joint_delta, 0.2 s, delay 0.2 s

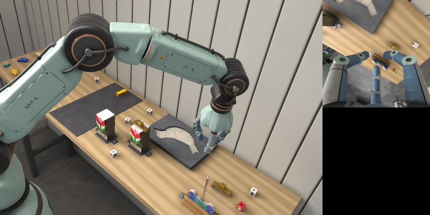R joints 39 32 73 12 71 44, 460 -339 193, 5 11 -99, 4 -99 -10, 37, tips 0 -27 147, 23 14 146, -23 13 147. Torso joints 275. Base. Camera -158 -640 820, 62 50 -61, 67 -74 8

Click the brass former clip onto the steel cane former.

R512612401455470671501t500499501i501499500m500500500 B500500500
